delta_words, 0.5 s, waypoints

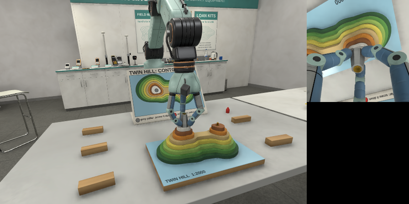R 86 194 440, 0 100 0, -77 1 63, 22, tips 0 -20 146, 19 4 145, -12 12 145. Base. Camera 1128, -1 28 96, 100 5 0

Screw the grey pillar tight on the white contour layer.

R left 1 tipaway 0 open 20t500491500i506508501m487504501 B500501500
